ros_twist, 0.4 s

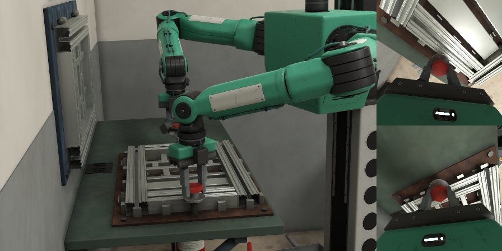R 449 -222 85, 0 0 -100, -83 55 0, 37. L 609 275 66, 0 1 -100, -98 -20 0, 37. Base. Camera 1104 1435 563, -37 -89 -26, -92 40 -4

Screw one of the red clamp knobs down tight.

right_twist: {linear: {x: -0.001, y: -0.002, z: -0.005}, angular: {x: 0.00, y: 0.00, z: 0.00}}
right_gripper: {position: 0.027}
left_twist: {linear: {x: 0.000, y: 0.000, z: 0.000}, angular: {x: 0.00, y: 0.00, z: 0.00}}
left_gripper: {position: 0.028}
cmd_vel: {linear: {x: 0.000, y: 0.000}, angular: {z: 0.000}}
